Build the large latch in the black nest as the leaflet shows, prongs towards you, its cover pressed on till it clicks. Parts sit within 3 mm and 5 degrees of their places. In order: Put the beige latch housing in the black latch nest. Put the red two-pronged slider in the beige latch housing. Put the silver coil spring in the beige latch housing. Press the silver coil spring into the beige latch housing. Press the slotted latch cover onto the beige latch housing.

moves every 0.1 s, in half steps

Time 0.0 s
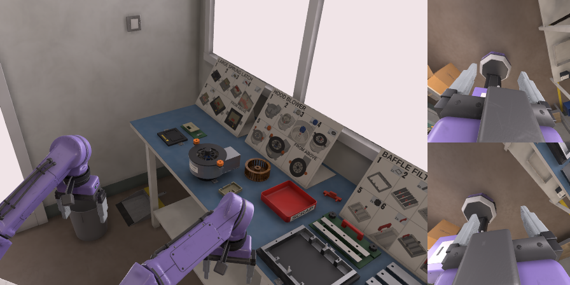C534 R516700390500600500599500489094e460657328 L419686425500600500599500489094e378671364

hold
R500496500 L500496500e500496500
R500486500e500486500 L500484500e500486500
R500470500e500470500 L500470500e500470500
R500454500e502458499 L500454500e503460503
R499442498e504450499 L500442500e508462510
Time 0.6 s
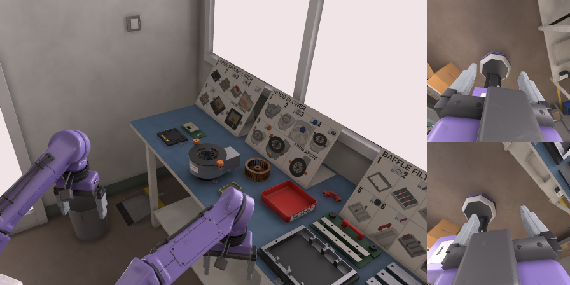C534 R516695390500600500599500489094e461652328 L419682425500600500599500489094e378667364

R499438498e504448499 L500438500e511466513
R500444500e502450499 L500444500e507460508
R500450500e500452500 L500450500e503454501
R500454500e500452500 L500454500e499450498
R500452500e500452500 L500452500e501454502
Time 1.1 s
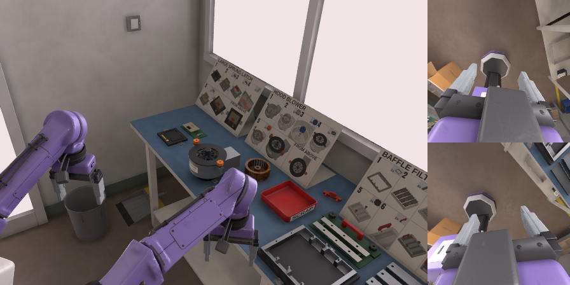C534 R516682390500600500599500489094e461640328 L419669425500600500599500489094e379657365

R500452500e500452500 L500452500e500452500
R500454500e500452500 L500452500e499450498
R500452500e500452500 L500452500e500452500
R500452500e500452500 L500452500e500452500
R500458500e496452501 L500458500e494442494
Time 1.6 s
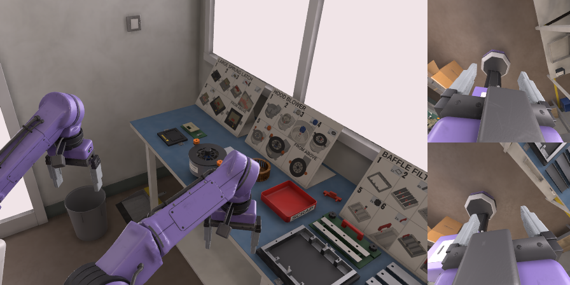C534 R516671390500600500599500489094e461629328 L419657425500600500599500489094e379646365

R500474500e494460502 L498472501e489444487
hold
hold
hold
hold
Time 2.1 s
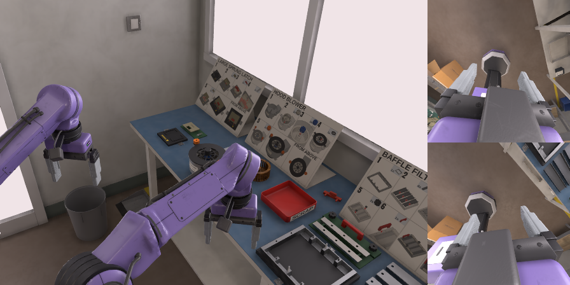C534 R516668390500600500599500489094e460624328 L419654425500600500599500489094e378639364

hold
hold
B501500500
R500498500 B505500498
B512500494
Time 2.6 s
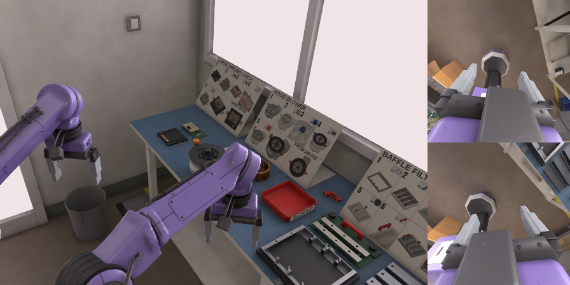C534 R517667390500600500599500489094e461624329 L420654426500600500599500489094e378639365

B520500490
B527500487
B534500485
B541499481
B547499478
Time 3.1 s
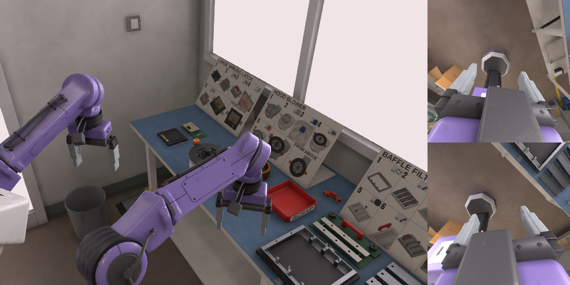C534 R523667400500600500599500484094e464624341 L428654440500600500599500484094e383639381

L503502503 B552499477
B557499476
B562498472
B566498470
R502502499 L503500501 B569498470
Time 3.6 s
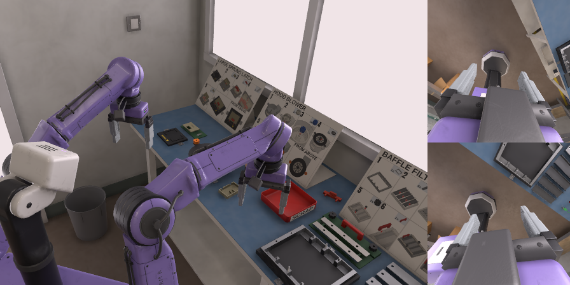C534 R539667421500600500596500473094e473624367 L449654472500600500596500473094e397639414

B572498469
B573498467
B574498467
B574498467
B574497467
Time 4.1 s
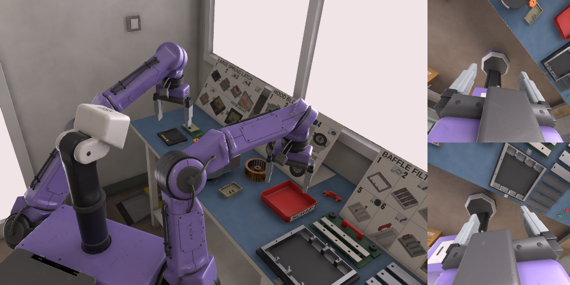C534 R560667444500600500592500462094e487624397 L477654505500600500592500462094e417639454

B572497467
B570498470
B567498472
R499498498 B564498472
B560498473
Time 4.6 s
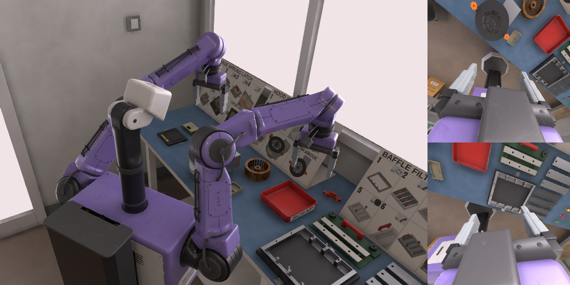C534 R581667461500600500588500452094e504624423 L505654531500600500588500452094e442639488

B555498477
B549499479
L497498497 B543499482
R496498498 B537499484
B531499486
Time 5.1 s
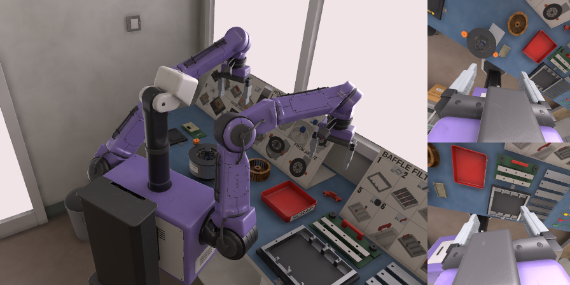C534 R597667472500600500584500445094e518624441 L526654547500600500584500445094e460639510

R499498499 L497498497 B524499491
B516500494
B508500497
hold
hold
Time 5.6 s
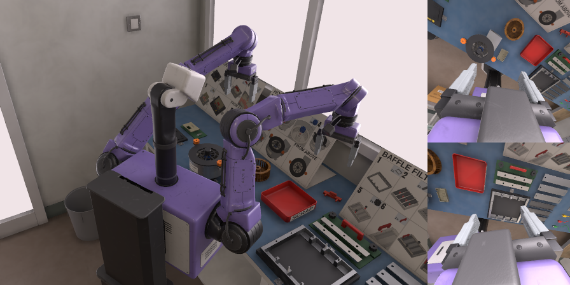C534 R600667475500600500583500444094e522624446 L530654551500600500583500444094e465639516

L500498497
hold
hold
hold
hold
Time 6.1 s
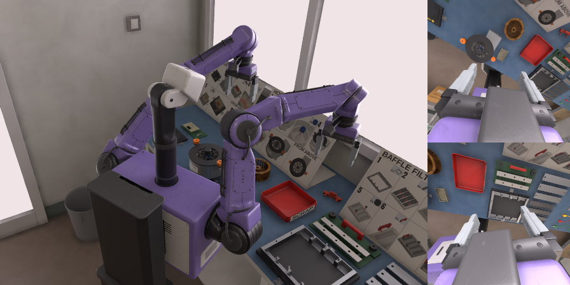C534 R600667474500600500583500444094e522624446 L531654551500600500583500444094e466639516

R506510508500500500460 L498514493499510501500
R513524521500502500460 L497534489497520503500
R528546543500502500462 L497566480496540504500
R538562561500504500500 L495592473494556506500
R546576574 L494610466492568509500
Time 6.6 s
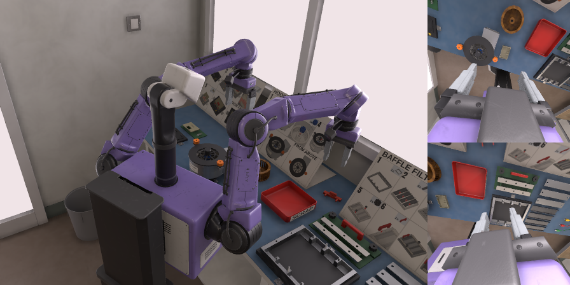C534 R606676483500600500582500442047e527626450 L530667547496600498564501423094e460634513

R549582579501504499500e554532557 L493618463493572510500
R550586581501504499500e555538558 L493620463493574510500
R550584581501504499500e559544557 L491620463495576511500
R550584581501504499500 L489620465496574513500
R550584581501504499500 L492620465499574513500
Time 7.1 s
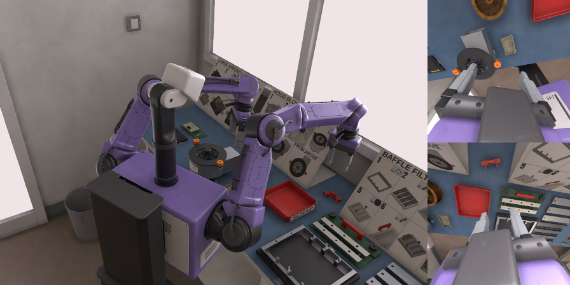C534 R617695501499600500580500440047e541635463 L528696538485599499510500400094e456632514

R550584581501504499500 L494618466499574513500e512514520
R550584581501504499500 L494618466500574511500e517518522
R549586580501504499500 L494616469503572511500e520522519
R546592574501506499500 L494612472504572510500
R537600560 L495606476504570510500
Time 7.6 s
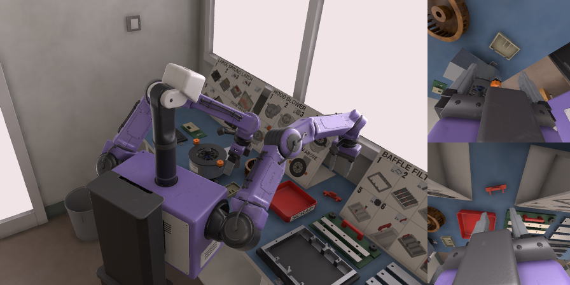C534 R629716519499600499578500437047e558652472 L527723531478597512452500412094e461636518

R528608543501504499500 L497598480506566508500
R516602527 L497580486506556508500
R507588513501502499500 L498558493506544506500
R502562504 L500534497503526503500
R500538500501502499500 L500516497
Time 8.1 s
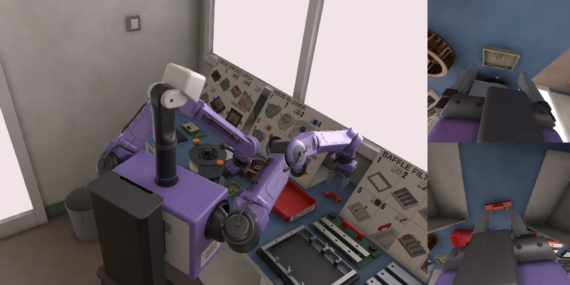C534 R632736523499600500577500436047e564665476 L526738529480595523424500436094e466641520

R500516500
L500500500500500500500
hold
hold
hold
R499512501e495510509 L499512501501500499500
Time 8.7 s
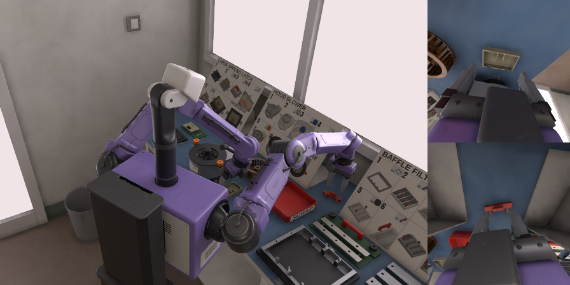C534 R632737523500600500576500435047e564665477 L526738529480595523423500436094e466641520

R499526501 L499524501
R497536503 L499536501
R500538503 L499538501
R499532501 L499532501
R500524500 L497524500
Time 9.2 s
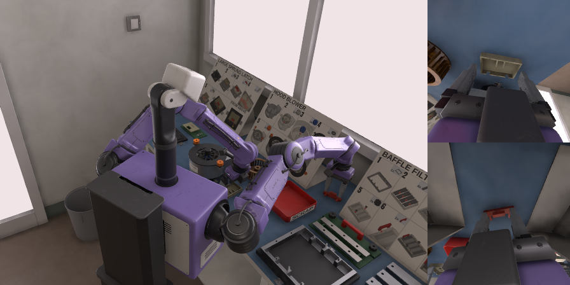C534 R632744524500600500576500435047e564669478 L526745529480595524423500436094e469644520

R500512500 L499514499
R500506500
hold
hold
hold
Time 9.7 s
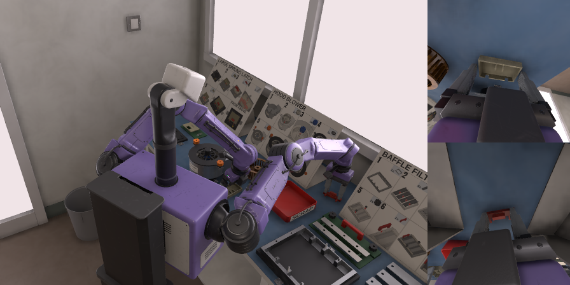C534 R632746524500600500576500435047e564670479 L526747529480595524423500436094e470645520

R499500501500500500472 L500500500500500500481
hold
hold
R499500499
hold
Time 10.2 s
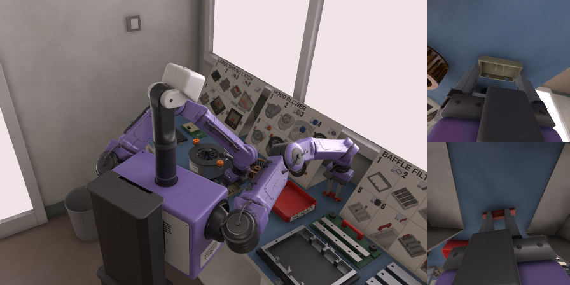C534 R631746524500600500576500435027e564670479 L526747529480595524423500436083e470645520

L500500500500500500490
R500500500500500500490
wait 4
R500482500 L501484499
R500460500 L503466497
R497426494501502499500 L507432496e477478498
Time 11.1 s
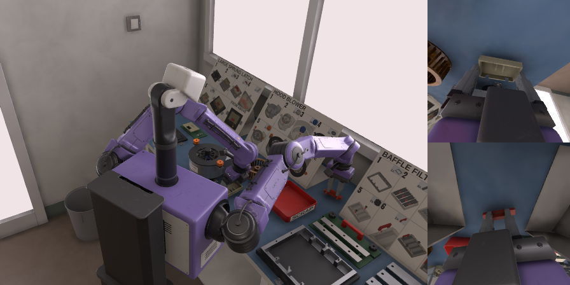C534 R632742524500600500576500435027e564668478 L527744529480595524423500436083e469644520

R493400487501506499500 L510406493
R487384476500514500500 L514386491
R482380466499520501500 L513380493500498500500
R478386454499526501500e460432475 L507380504500490500500
R475392448499530501500 L499384518500478500500
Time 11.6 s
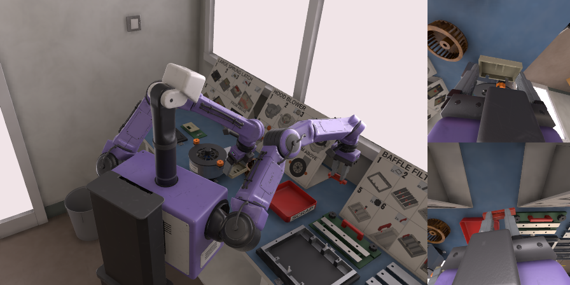C534 R628716517501600501566500425027e558653473 L529717528480595523426501433083e462636516

R472404451499530501500 L488404536500466500500
R476420458499526501500 L483426547500460500500
R484446471499518501500 L484454543499466501500
R491468483499512501500 L491474530499476501500
R497486492 L495490514
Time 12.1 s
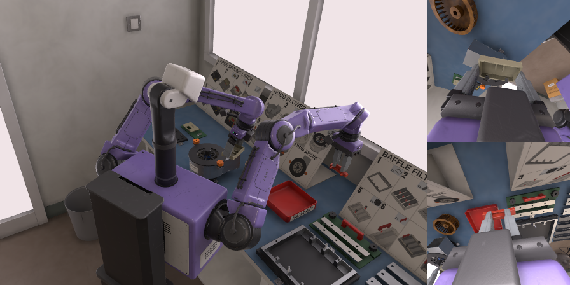C534 R624702509500600500553500415027e550643468 L526704536475595517445500417083e459634515

L497498506
hold
hold
hold
B500500501
B500500505
